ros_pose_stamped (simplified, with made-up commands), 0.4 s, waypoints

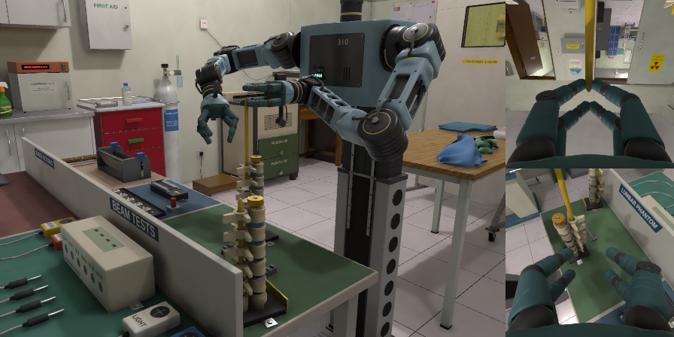R 412 -158 270, 29 65 -70, 91 -42 -1, 44, tips 18 -30 131, 19 30 131, -19 30 131, -19 -30 131. L 421 -16 392, 100 0 0, 0 100 -1, 4, tips 19 9 131, 19 -12 132, -19 -5 130, -19 6 130. Base. Camera 1064 781 484, -61 -74 -26, -77 64 0
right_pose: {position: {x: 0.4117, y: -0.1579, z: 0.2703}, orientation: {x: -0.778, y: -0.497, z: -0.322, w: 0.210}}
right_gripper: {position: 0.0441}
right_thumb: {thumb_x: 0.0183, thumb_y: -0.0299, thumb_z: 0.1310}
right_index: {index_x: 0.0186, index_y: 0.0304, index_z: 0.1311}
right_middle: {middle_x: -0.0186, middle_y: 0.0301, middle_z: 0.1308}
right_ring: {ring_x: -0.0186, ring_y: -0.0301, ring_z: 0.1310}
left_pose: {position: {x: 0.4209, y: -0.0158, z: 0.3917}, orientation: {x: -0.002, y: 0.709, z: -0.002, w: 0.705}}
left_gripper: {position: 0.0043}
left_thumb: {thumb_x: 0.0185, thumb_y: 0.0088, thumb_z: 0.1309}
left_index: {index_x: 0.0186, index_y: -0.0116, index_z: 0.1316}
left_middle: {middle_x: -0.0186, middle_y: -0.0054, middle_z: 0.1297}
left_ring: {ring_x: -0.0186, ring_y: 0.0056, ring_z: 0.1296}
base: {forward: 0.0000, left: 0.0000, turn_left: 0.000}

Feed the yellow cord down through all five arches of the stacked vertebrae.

right_pose: {position: {x: 0.4115, y: -0.1579, z: 0.2701}, orientation: {x: -0.778, y: -0.496, z: -0.322, w: 0.210}}
right_gripper: {position: 0.0443}
right_thumb: {thumb_x: 0.0184, thumb_y: -0.0299, thumb_z: 0.1311}
right_index: {index_x: 0.0186, index_y: 0.0305, index_z: 0.1311}
right_middle: {middle_x: -0.0186, middle_y: 0.0305, middle_z: 0.1308}
right_ring: {ring_x: -0.0186, ring_y: -0.0303, ring_z: 0.1310}
left_pose: {position: {x: 0.4202, y: -0.0153, z: 0.3271}, orientation: {x: -0.001, y: 0.709, z: -0.002, w: 0.706}}
left_gripper: {position: 0.0000}
left_thumb: {thumb_x: 0.0186, thumb_y: -0.0028, thumb_z: 0.1254}
left_index: {index_x: 0.0186, index_y: 0.0072, index_z: 0.1226}
left_middle: {middle_x: -0.0186, middle_y: 0.0074, middle_z: 0.1226}
left_ring: {ring_x: -0.0186, ring_y: -0.0072, ring_z: 0.1227}
base: {forward: 0.0000, left: -0.0001, turn_left: 0.000}
